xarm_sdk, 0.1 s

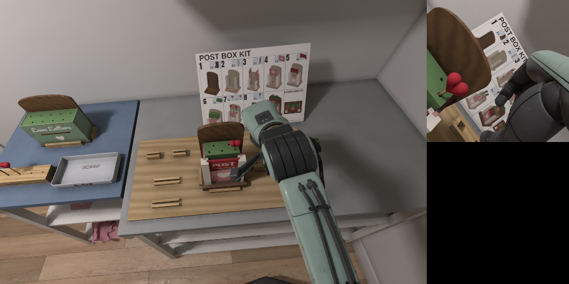R 597 -59 1031, 25 -33 -91, 97 2 25, 26, tips 19 25 148, 19 88 150, 8 52 89, -13 48 79. Base. Camera 283 143 1506, 56 -12 -82, -28 -96 -5
arm.set_servo_cartesian([596.9, -58.7, 1030.9, 164.5, 18.9, 86.1])
arm.set_gripper_position(191)
arm.move_thumb(19.4, 24.9, 148.2)
arm.move_index(19.4, 87.9, 149.8)
arm.move_middle(8.1, 52.0, 89.2)
arm.move_ring(-13.3, 48.0, 79.3)
base.move(0.0, 0.0, 0.0)

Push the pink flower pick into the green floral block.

arm.set_servo_cartesian([596.9, -87.3, 1001.1, 166.1, 23.0, 93.7])
arm.set_gripper_position(190)
arm.move_thumb(19.5, 24.8, 148.2)
arm.move_index(19.3, 87.9, 149.7)
arm.move_middle(8.0, 51.8, 89.4)
arm.move_ring(-13.3, 48.0, 79.4)
